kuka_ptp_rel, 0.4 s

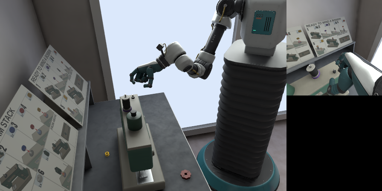R joints 23 12 103 -28 -85 100, 553 -404 308, 70 -4 -71, -5 -100 0, 30, tips 16 16 107, 16 78 108, 6 43 74, -10 40 66, -21 39 59. Torso joints 384. Base. Camera 1271 120 813, -69 -49 -53, -53 84 -8

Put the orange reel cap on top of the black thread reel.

PTP_REL {A1 -12.94, A2 1.99, A3 4.52, A4 -3.09, A5 0.18, A6 11.19}
